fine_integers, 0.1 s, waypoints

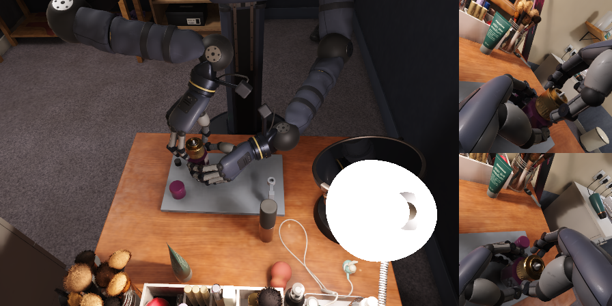R 510 -181 116, 0 0 -100, 63 -78 0, 48, tips 15 15 124, 24 78 126, 6 78 125, -10 40 63, -22 39 58. L 511 -179 71, -40 -89 -22, -91 41 0, 46, tips 15 -15 124, 21 -76 125, 4 -76 125, -12 -76 122, -27 -71 109. Camera 991 -106 674, -63 1 -78, 8 100 -5
51033,-18116,11582,29595,10417,-43,4840,1505,1488,12446,2373,7827,12551,636,7828,12538,-994,4022,6314,-2168,3906,5798,51098,-17901,7085,10168,-15732,8096,4585,1477,-1505,12449,2063,-7564,12540,447,-7616,12537,-1222,-7622,12173,-2746,-7136,10925

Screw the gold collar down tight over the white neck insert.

51044,-18263,11576,24700,19316,-41,4979,1502,1503,12448,2466,7823,12550,632,7816,12533,-994,4020,6572,-2074,3921,5962,51046,-17968,7096,10184,-15732,8083,3230,1545,-4714,11650,2039,-5772,12133,412,-6554,12250,-1246,-7110,12097,-2738,-7144,10924
